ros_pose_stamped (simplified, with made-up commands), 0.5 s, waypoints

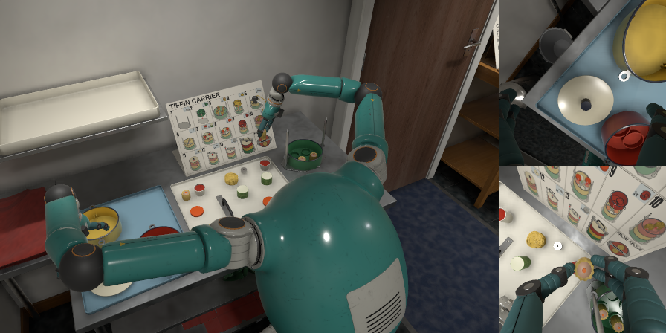R 566 -214 969, 26 17 -95, 54 -84 -1, 23, tips 0 -19 145, 12 20 146, -12 21 147. L 430 530 909, 1 -1 -100, 54 -84 1, 126, tips 0 95 131, 12 -95 133, -12 -95 134. Base. Camera -433 525 1844, 63 -43 -65, -57 -82 -1
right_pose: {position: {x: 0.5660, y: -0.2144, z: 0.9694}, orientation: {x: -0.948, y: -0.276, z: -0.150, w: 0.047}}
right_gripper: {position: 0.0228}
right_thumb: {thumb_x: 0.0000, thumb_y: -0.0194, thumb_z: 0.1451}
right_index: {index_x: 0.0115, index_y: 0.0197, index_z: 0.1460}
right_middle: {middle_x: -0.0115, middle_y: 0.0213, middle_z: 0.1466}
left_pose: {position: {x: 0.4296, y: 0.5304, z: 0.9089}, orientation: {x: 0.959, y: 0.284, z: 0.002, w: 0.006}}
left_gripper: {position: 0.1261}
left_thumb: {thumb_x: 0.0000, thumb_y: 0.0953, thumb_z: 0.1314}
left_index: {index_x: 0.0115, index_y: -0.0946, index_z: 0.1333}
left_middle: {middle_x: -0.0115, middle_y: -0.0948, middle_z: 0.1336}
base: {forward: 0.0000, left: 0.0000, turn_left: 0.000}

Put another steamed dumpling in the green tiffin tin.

right_pose: {position: {x: 0.5290, y: -0.3188, z: 1.0024}, orientation: {x: -0.951, y: -0.267, z: -0.150, w: 0.045}}
right_gripper: {position: 0.0079}
right_thumb: {thumb_x: 0.0000, thumb_y: -0.0159, thumb_z: 0.1440}
right_index: {index_x: 0.0115, index_y: 0.0173, index_z: 0.1453}
right_middle: {middle_x: -0.0115, middle_y: 0.0181, middle_z: 0.1461}
left_pose: {position: {x: 0.4296, y: 0.5305, z: 0.9088}, orientation: {x: 0.959, y: 0.284, z: 0.002, w: 0.005}}
left_index: {index_x: 0.0115, index_y: -0.0942, index_z: 0.1334}
left_middle: {middle_x: -0.0115, middle_y: -0.0948, middle_z: 0.1337}
base: {forward: 0.0000, left: -0.0001, turn_left: 0.000}
